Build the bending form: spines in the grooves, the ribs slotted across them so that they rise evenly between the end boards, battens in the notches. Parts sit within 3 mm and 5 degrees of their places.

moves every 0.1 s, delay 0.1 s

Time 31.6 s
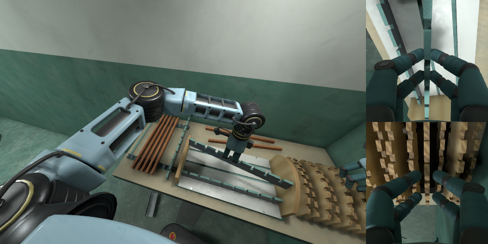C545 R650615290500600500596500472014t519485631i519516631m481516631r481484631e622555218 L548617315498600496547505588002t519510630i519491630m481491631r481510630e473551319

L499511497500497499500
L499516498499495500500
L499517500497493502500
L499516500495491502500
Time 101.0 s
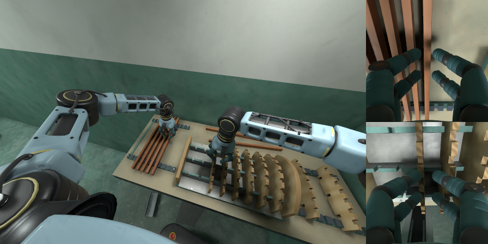C545 R539620316502600499596497472014t519485631i519515631m481515631r481485631e591549266 L477641364501600500596499472015t519515631i519484631m481484631r481516631e422558319

R564477483500500501500e541490464
R568482482e540493460
R569485482e537495458
R570487481e533497457
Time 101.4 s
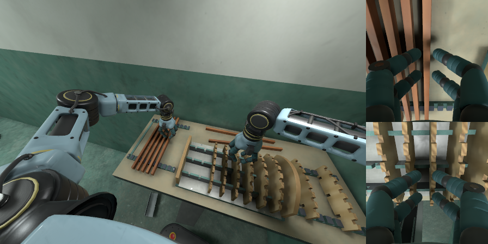C545 R559612312501600499596499472014t519485631i519515631m481515631r481485631e604545255 L477641364500600500596499472015t519515631i519484631m481484631r481516631e421558319

R570487482e529499457
R570487481500500500500e525501458
R570488481e521500459
R570490482
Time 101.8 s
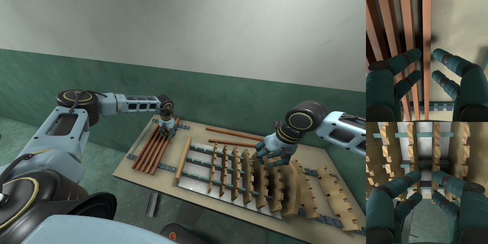C545 R584607306501600500596499472014t519485631i519515631m481515631r481485631e616544237 L477641364500600500596499472015t519515631i519484631m481484631r481516631e421558319

R570493481
R570498482499500500500
R570503482
R567512482500500500500
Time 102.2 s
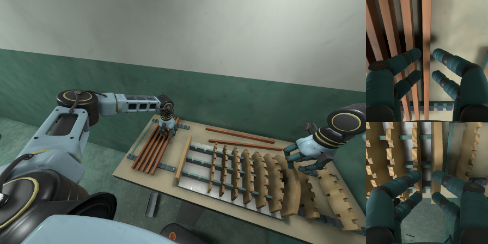C545 R604606301500600500596500472014t519485631i519515631m481515631r481485631e620545228 L477641364500600500596499472015t519515631i519484631m481484631r481516631e421558319

R563523483e505509482
R553534485
R540541489
R525541492
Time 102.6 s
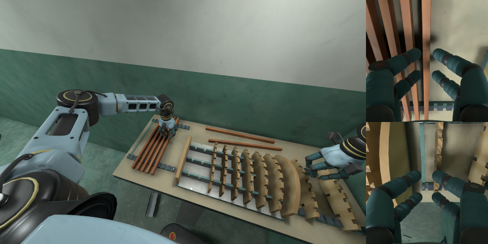C545 R625616296499600500596500472014t519485631i519515631m481515631r481485631e622550220 L477640365500600500596500472015t519515631i519484631m481484631r481516631e421558319

R513534496
R505523498
R501513499
hold
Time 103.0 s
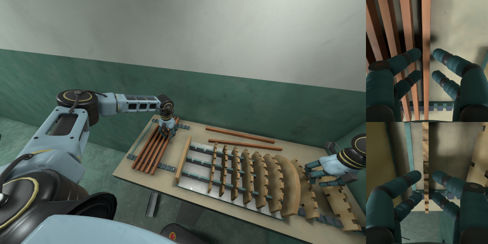C545 R629625295500600499596500472014t519485631i519515631m481515631r481485631e622553221 L477641364500600500596500472015t519515631i519484631m481484631r481516631e421558319

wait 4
R499499499
R498499499
hold
R498499499
